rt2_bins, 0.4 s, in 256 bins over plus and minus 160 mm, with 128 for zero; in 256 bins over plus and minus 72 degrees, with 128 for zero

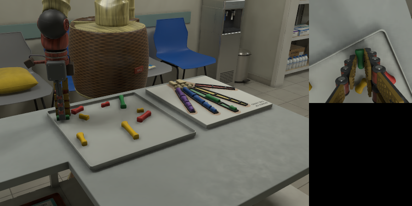R 347 -536 849, 0 0 -100, -73 68 0, 14. Base. Camera 1137 -1062 1289, -57 72 -40, 78 63 2

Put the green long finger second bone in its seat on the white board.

0 138 141 156 128 128 124 255 128 128 128
